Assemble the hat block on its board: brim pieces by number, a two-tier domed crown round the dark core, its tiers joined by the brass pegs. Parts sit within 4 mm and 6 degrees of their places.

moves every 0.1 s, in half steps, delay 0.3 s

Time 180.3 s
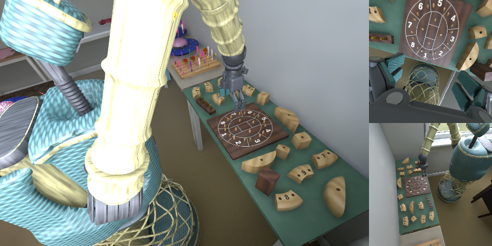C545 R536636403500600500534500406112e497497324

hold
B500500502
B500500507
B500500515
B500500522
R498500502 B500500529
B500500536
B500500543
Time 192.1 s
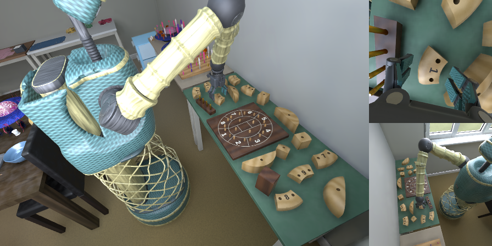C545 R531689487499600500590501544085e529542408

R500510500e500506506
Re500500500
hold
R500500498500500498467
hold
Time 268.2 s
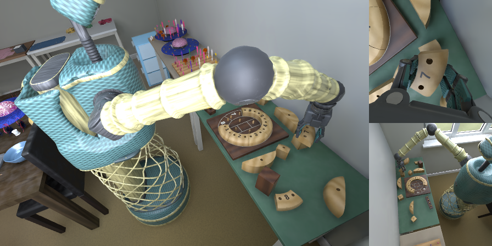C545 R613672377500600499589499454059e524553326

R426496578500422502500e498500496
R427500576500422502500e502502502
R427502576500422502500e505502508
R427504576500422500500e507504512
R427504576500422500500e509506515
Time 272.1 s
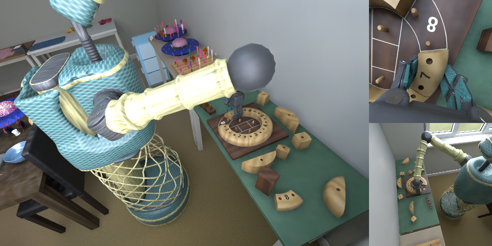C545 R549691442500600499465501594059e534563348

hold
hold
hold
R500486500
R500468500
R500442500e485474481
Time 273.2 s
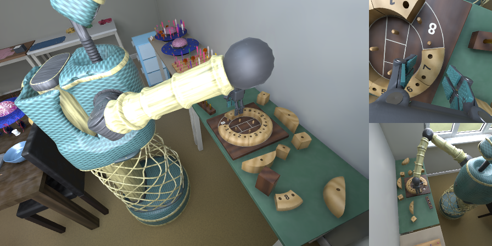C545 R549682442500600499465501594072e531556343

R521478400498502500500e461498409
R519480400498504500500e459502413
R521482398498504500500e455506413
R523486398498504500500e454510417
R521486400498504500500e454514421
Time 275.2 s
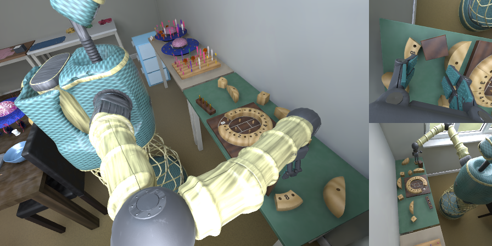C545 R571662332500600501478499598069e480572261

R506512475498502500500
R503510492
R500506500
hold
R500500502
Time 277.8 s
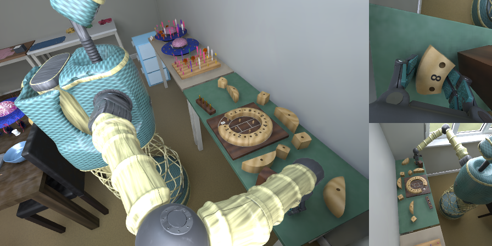C545 R576697315500600500476500597069e484583261

hold
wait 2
R506486500
R516472501
R536452503500506500500e511484511
R555436512500514500500e526476524
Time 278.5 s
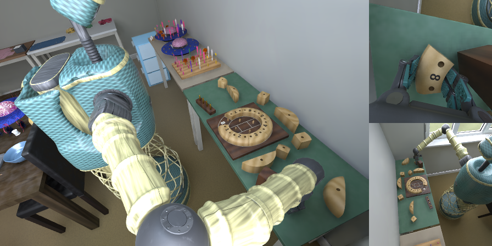C545 R576697315500600500476500597059e484583261

R559430536500528500500e539466537
R549434561498542500500e546460547
R526444582498552498500
R503454598500558498500
R481466602502558500500
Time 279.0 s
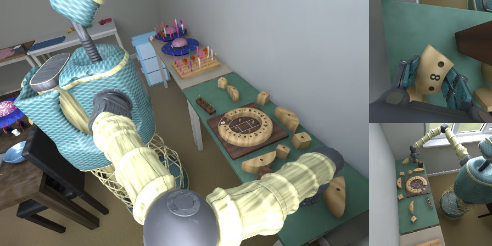C545 R587684318499600501488499599059e490578266

R470476603502558500500e521462537
R461482601500556500500e519464537
R457486599500554500500e519462539
R451488598502554500500
R447492598502554500500
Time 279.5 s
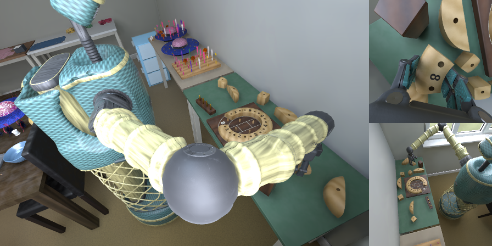C545 R587673343500600500541500591059e498565279

R445494596502552500500e520460551
R445496594502550502500e520462553
R443498592502550502500e522462557
R441500593502548500500e521460561
R439502591500548500500e521460569
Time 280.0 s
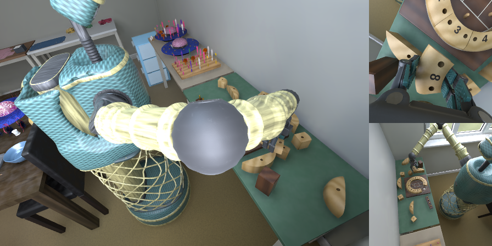C545 R573670370501600499580500559059e504553292

R437504591500548502500
R437504591502548502500
R436506589502546500500e516460585
R434510587502546500500e517464589
R434514585502546500500e515466597
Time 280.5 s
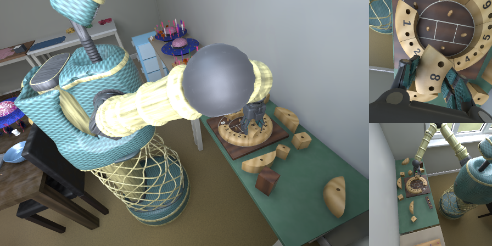C545 R556671395500600499599500517059e510542311

R434520583502544500500e514470603
R438526577502542502500
R452528558502532502500
R467528537500522502500
R483520517
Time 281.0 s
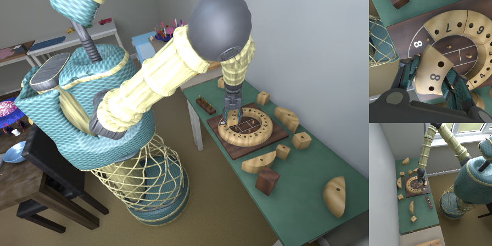C545 R538674418501600500596499473059e514531338

R495512508502504500500
R500506502
R500502500
hold
hold
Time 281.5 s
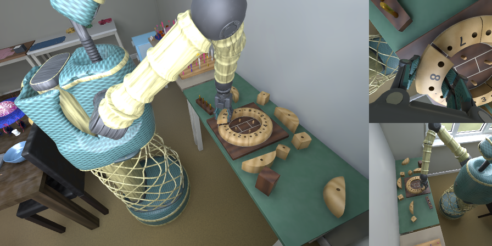C545 R530681428500600500589500455059e516529354

hold
R502506504500502500500
R504514506500504500500
R506522504
R506524500498502500500e515518509
R504524498e515518507
R502522498e511514511
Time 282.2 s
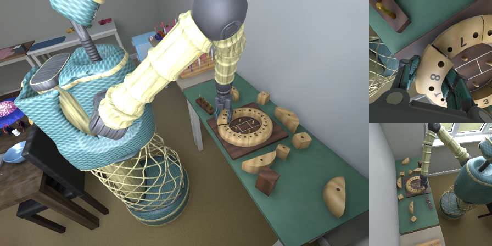C545 R531683428500600500589500454059e517530356

R500522500e509510515
R498526502e509514515
R498526502500498502500e511516513
R498522502
R498514502
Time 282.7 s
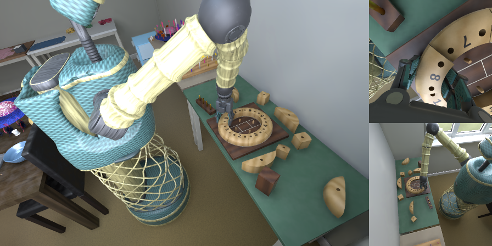C545 R532688428500600499588500453059e520534359

hold
hold
R498506502
R498500502500500502516
hold
hold
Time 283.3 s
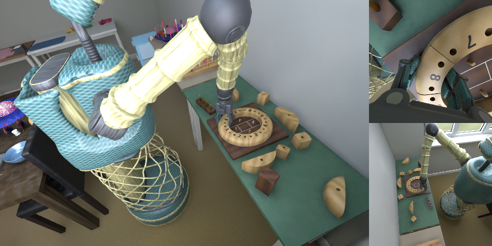C545 R532691428500600499588500453059e521535361

hold
R500498500
hold
hold
hold
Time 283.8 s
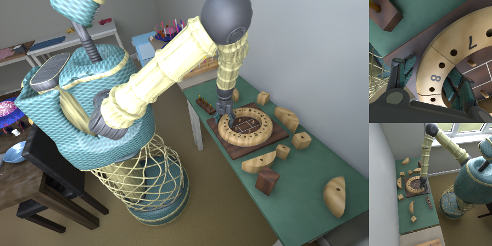C545 R532691428499600499589500453075e521535361

R500486500
R500466500
R502440500e475472462
R508422495500502500500e468468446
R539432479500512498500e473478438
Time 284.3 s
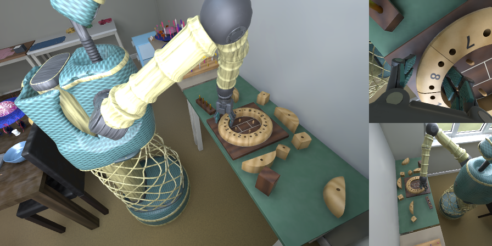C545 R532689428499600499588500453075e521535360

R571454463502522498500
R591472453502526500500
R593480451500528500500
R593484451498528500500e503518462
R593486451498528500500e507522465
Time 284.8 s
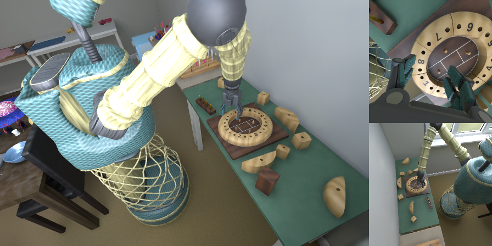C545 R543673422500600500583500444075e514529346

R595492451500528500500e508520473
R593494451500528498500e511522481
R593494451500528498500
R593496451500528498500
R593500451498528498500
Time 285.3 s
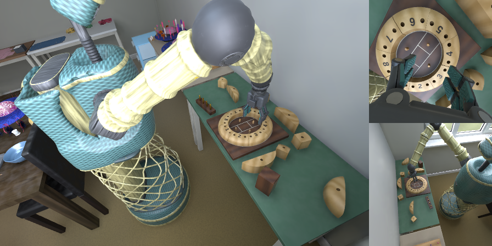C545 R569669409499600501565501424075e515534334

R593500451498528498500e520532497
R593502453500528498500
R593508451500528500500
R591514451500528500500
R585518456500526498500
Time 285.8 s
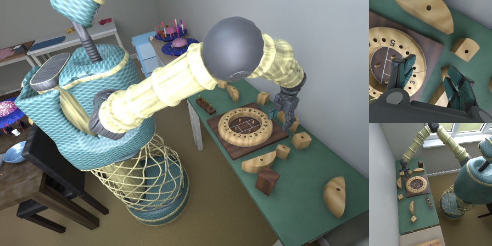C545 R595669395500600500542500409075e519542331

R564520467500518498500e523538506
R543522479498512498500e518534505
R521518490498508498500e510520505
R508512497e504508504
R502506500500500498500
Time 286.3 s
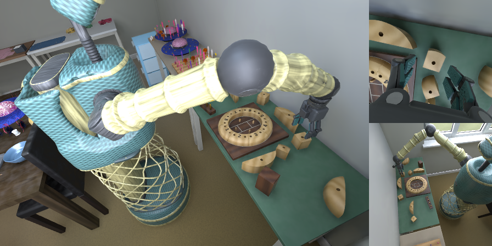C545 R615672384499600501522501402075e526553333

hold
hold
hold
R498500502
hold
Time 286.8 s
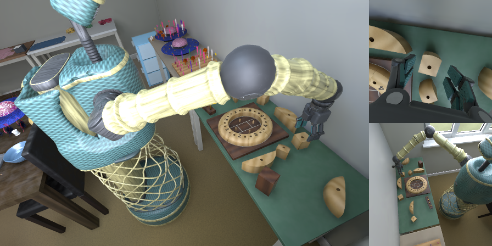C545 R619676382500600500518500402075e528557333

hold
hold
R498512500
R498526502
R498542502
R500550502500502500500
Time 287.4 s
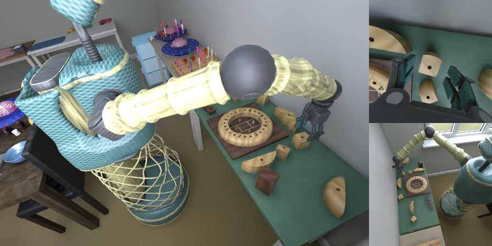C545 R619676383500600500518500402075e528556333

R498544502
R498528502
R498512500
hold
R500500500
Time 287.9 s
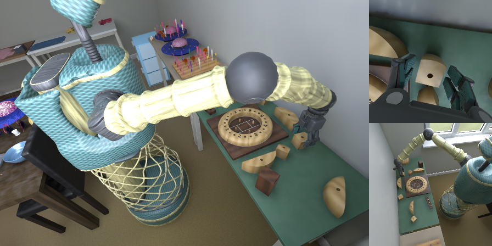C545 R618687383500600500518500402075e531562336

R500500500500500500469
hold
hold
hold
hold
hold
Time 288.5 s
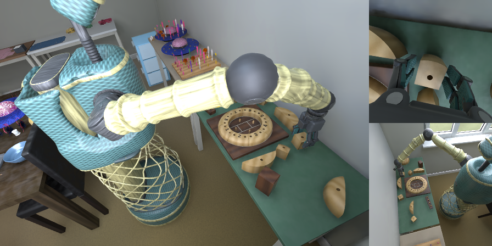C545 R618688383500600500518500402062e531563336

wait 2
R500484502
R498466502e491484491
R490438507500498500500e483466489
R483416515e475450492
R466410533500496500500e470440498
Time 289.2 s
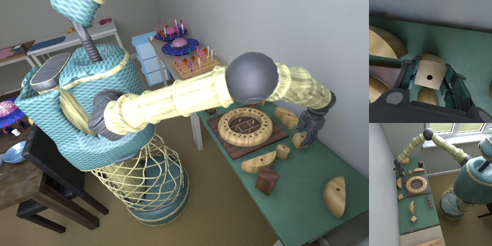C545 R618686383500600500518500402053e531562336

R447422546500494500500e468436502
R434442557500494500500e471442510
R427462566500492502500e475450516
R421482570500492502500e480458522
R419494572500492502500e484464527
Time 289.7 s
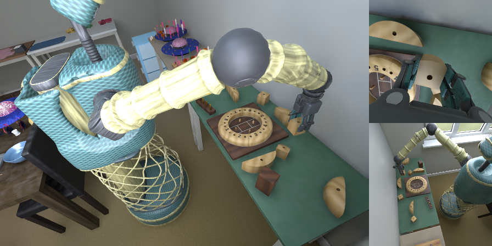C545 R609666391501600500521500402053e524548334

R417506572500492502500e488470533
R419514570500492500500e493476537
R423524566500492500500e497482538
R428530561500492502500
R445530548500494502500
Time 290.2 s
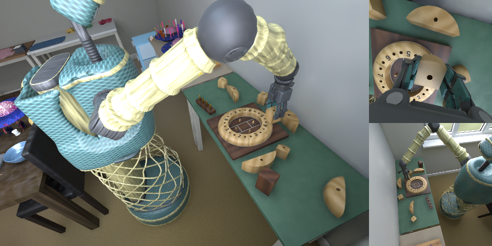C545 R589663408500600500528500404053e518536341

R464528533502496500500
R481520515502498500500
R492512505
R498504502
hold
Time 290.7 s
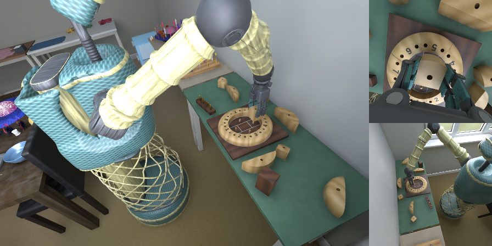C545 R573671422500600500534500406053e518533352

R500500502
R500500500
hold
hold
R500506500
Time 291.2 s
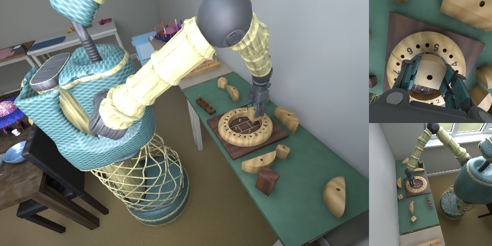C545 R572673423500600500534500406053e519533353

R502516500
R504522500
R504524502e512518503
R502524502
R500522500
R500520500
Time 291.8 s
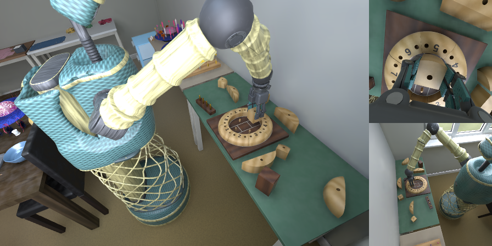C545 R572676423500600500534500406053e520535354

R500524500
R500526500
R500524502
R500516502
hold
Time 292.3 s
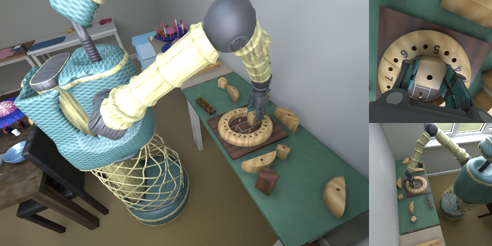C545 R573681423500600500534500406053e523538356

hold
R500506502
R500500502500500500516
hold
R500498502
R500498500
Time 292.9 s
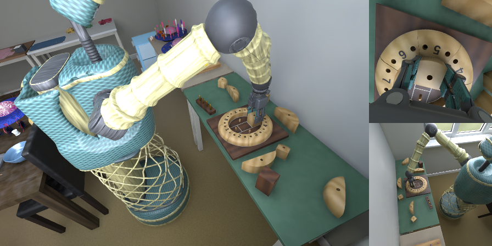C545 R573683423500600500534500406053e523539356

hold
hold
hold
R500486500
R500470500
R500444504e482478479
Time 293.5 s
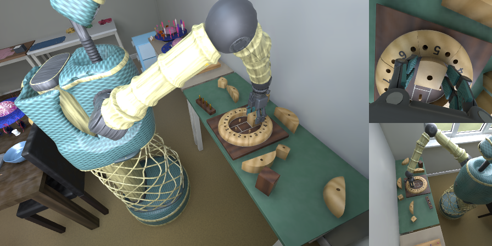C545 R573683423500600500534500406069e523539356

R505426510500498500508
R518426531500492500500
R528438558500486500500
R540460577500482500500e517518539
R547482587500480500500e530534550
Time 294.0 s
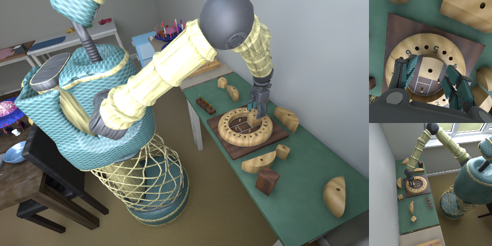C545 R573674423500600500534500406069e519534353

R547500587500480500500e535544560
R547508589500480500500e533550566
R547518589500480500500e533556568
R546526585500482500500e531560570
R544536577502482498500e529562566
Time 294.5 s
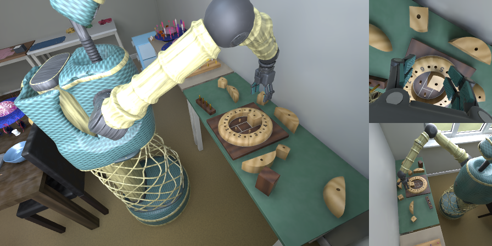C545 R584662444500600500550500413077e524539364

R537542569502484498500e525562560
R526540548500488498500e517550545
R516536529
R509524511502498498500
R502514504
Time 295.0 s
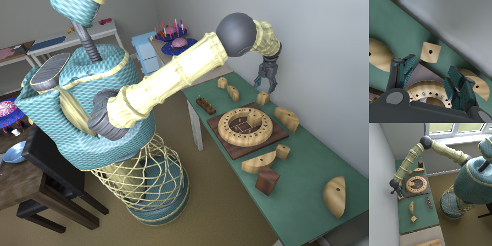C545 R596670466499600500564500423077e532556382

R500506500
hold
hold
hold
R500500500
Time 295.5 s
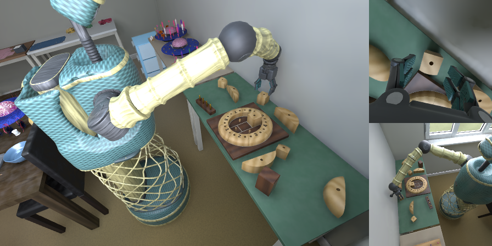C545 R599676470500600500566500425077e534562387

hold
R500502500
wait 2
R500498500
hold
R500502500
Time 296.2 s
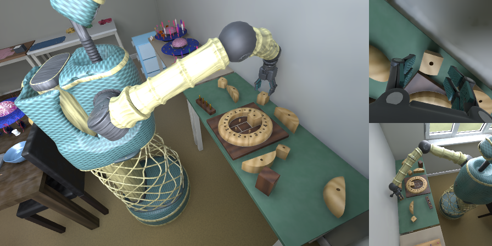C545 R599676470500600500566500425077e534562387

R500512502
R502526502
R502540502
R500550502
R500544500
R500528500
R498512500
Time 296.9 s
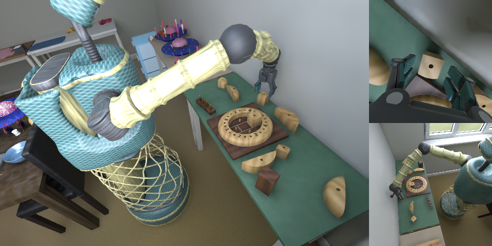C545 R599681470500600500566500425077e535565388

hold
hold
R500498500500500500467
hold
hold
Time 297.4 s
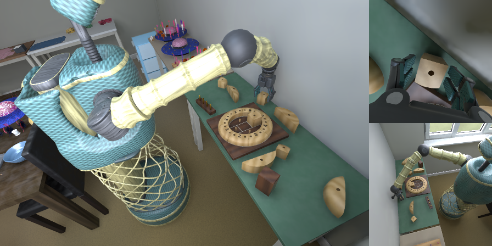C545 R599688470500600500566500425077e536569390

hold
hold
hold
hold
hold
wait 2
